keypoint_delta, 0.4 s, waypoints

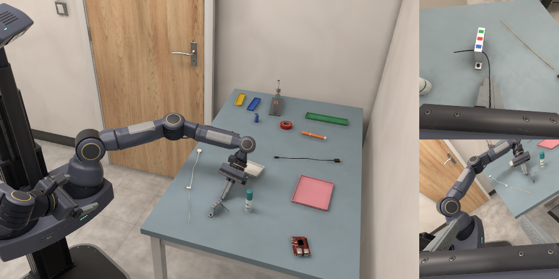R -364 721 836, 33 47 82, 74 41 -53, 110. L 63 1016 1162, -42 72 -55, -79 0 61, 1. Base. Camera 1032, 0 54 84, 100 -1 0

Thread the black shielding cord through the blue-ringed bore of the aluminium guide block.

R500500500500500500500500500 L499500500492500507510500493 B500500500
